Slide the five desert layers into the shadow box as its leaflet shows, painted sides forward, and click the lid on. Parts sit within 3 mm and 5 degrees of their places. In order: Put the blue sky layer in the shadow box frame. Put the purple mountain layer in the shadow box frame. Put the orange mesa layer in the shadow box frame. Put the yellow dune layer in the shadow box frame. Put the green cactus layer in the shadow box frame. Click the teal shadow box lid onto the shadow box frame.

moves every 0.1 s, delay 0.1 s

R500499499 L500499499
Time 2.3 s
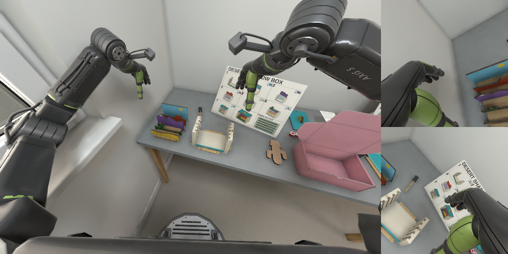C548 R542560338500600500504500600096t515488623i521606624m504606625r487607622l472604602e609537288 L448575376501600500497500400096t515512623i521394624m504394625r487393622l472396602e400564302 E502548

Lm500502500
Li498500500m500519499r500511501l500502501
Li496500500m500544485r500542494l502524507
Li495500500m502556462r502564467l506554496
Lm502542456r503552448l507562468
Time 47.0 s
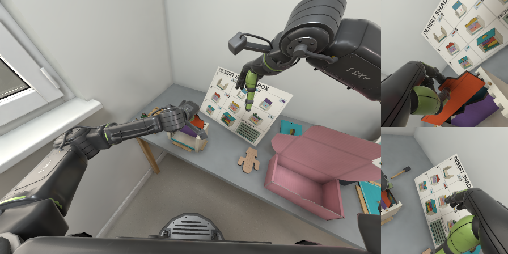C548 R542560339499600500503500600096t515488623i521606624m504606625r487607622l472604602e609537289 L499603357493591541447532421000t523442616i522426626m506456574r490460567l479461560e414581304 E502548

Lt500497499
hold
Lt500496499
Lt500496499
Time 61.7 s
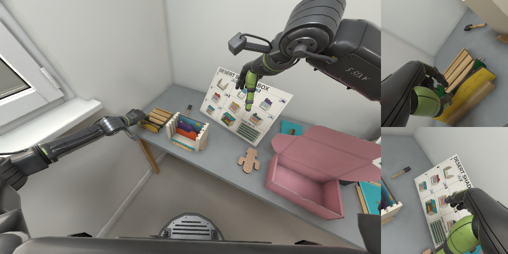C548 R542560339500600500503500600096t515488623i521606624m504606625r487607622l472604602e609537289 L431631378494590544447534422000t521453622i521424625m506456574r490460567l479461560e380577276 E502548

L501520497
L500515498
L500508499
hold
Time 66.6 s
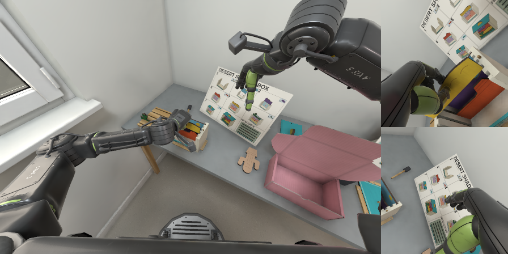C548 R542560339500600500504500600096t515488623i521606624m504606625r487607622l472604602e609537289 L489610353490589545445532423000t523441616i522427626m506456574r490460567l479461560e405582299 E502548

L502502498
L500503498499500498500e500498500
L499505499499500497500
L498506500499500497500
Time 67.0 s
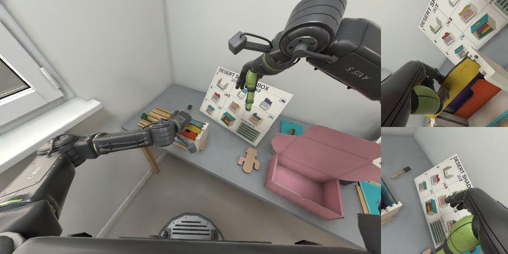C548 R542560339499600500503500600096t515488623i521606624m504606625r487607622l472604602e609537289 L490612352491589544446533422000t522441616i522427626m506456574r490460567l479461560e405583299 E502548

L498506500499500498500
L499503499
hold
hold
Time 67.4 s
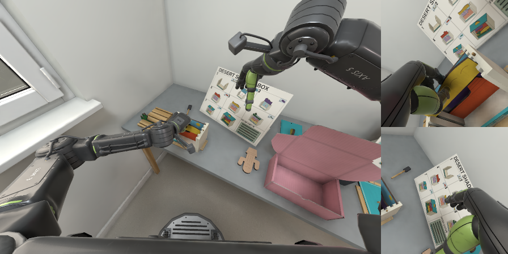C548 R542560339500600500503500600096t515488623i521606624m504606625r487607622l472604602e609537289 L490615352493590543447533422000t522441616i522427626m506456574r490460567l479461560e404584297 E502548

hold
L500509499
L500519498501499500500
L500529498
L500534499502500499500
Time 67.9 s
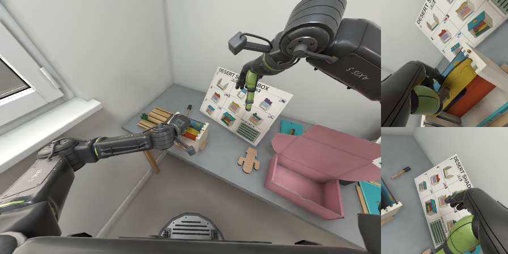C548 R542560339500600500504500600096t515488623i521606624m504606625r487607622l472604602e609537289 L490619352493590543447533422000t522441616i522426627m506456574r490460567l479461560e404586296 E502548

L500535498503500498500
L500532498503500498500e501515490
L500524498
L499515499
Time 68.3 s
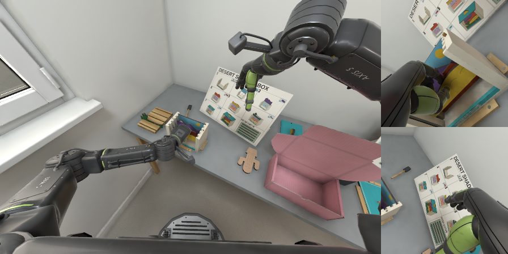C548 R542560339500600500504500600096t515488623i521606624m504606625r487607622l472604602e609537289 L490634352494589546448537423000t522441616i522426627m506456574r490460567l479461560e405594292 E502548

L499509499
L500505499
hold
hold
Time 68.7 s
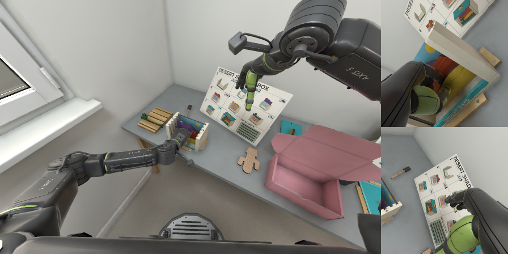C548 R542560339499600500504500600096t515488623i521606624m504606625r487607622l472604602e609537289 L490639353495588547448537423000t522441616i522426627m506456574r490460567l479461560e405596290 E502548

Lt501513506i500498500
Lt503517507i500497500
Lt503517507i500496500
Lt500511504i500498500
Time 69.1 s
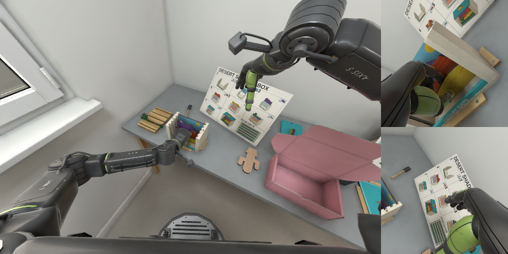C548 R542560339500600500503500600096t515488623i521606624m504606625r487607622l472604602e609537289 L490639352495588547448537423000t524453621i522424627m506456574r490460567l479461560e405596290 E502548

Lt498502502i500501500
Lt497498500
Lt498495499
Li500500499
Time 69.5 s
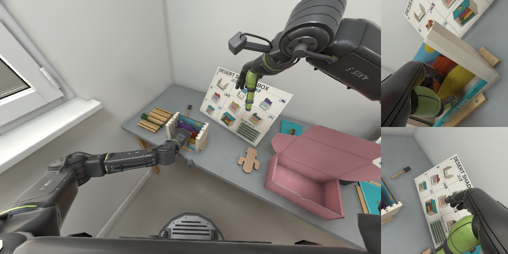C548 R542560339500600500503500600096t515488623i521606624m504606625r487607622l472604602e609537289 L490639352495588547448537423002t522457624i521424627m506456574r490460567l479461560e406596290 E502548

Lt499498499
hold
hold
Lt500499500
